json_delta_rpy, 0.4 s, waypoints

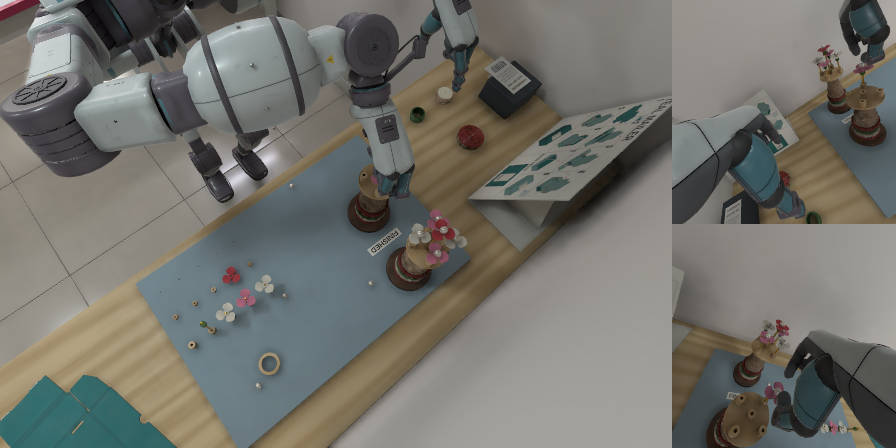R 810 89 293, 0 -1 -100, 95 -33 1, 14, tips 24 34 133, 26 81 135, 9 54 91. L 679 361 293, 0 0 -100, -100 0 0, 68, tips 22 2 154, 21 -118 155, 9 -54 92. Base. Camera 1005 -210 949, -25 24 -94, 62 79 4

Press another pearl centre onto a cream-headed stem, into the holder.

{"right": {"position": {"x": 24.8, "y": -69.6, "z": -22.2}, "rotation": {"roll": 0.0, "pitch": 0.1, "yaw": 7.3}, "grip": 0.11, "thumb": {"thumb_x": 0.0, "thumb_y": 0.8, "thumb_z": 0.0}, "index": {"index_x": 0.0, "index_y": 0.1, "index_z": 0.0}, "middle": {"middle_x": 0.0, "middle_y": 0.0, "middle_z": 2.5}}, "left": {"position": {"x": -0.1, "y": -0.3, "z": -0.2}, "thumb": {"thumb_x": 0.1, "thumb_y": -0.2, "thumb_z": 0.0}, "index": {"index_x": 0.1, "index_y": -0.4, "index_z": 0.0}, "middle": {"middle_x": 0.0, "middle_y": 0.0, "middle_z": 0.1}}, "base": {"forward": 0.1, "left": 0.1, "turn_left": 0.0}}
